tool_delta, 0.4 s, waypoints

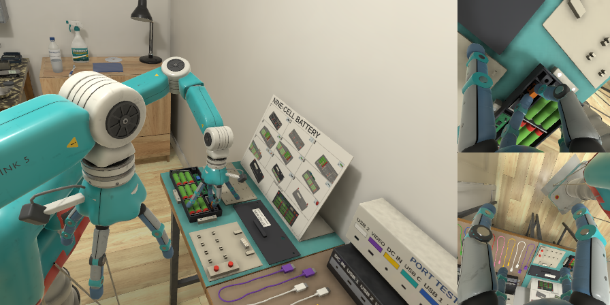R -120 370 314, 0 100 0, 6 0 100, 126, tips 0 -73 123, 72 0 123, 0 72 123, -72 0 123. L 25 667 766, 2 98 -18, 38 -17 -91, 8, tips 0 10 123, 85 0 118, 0 -11 123, -80 0 120. Base. Camera 699, 6 53 85, 99 -11 0

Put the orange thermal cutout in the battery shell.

R501500500 L500499505501499499492t500494497i500500500m500508495r496500496 B500500500
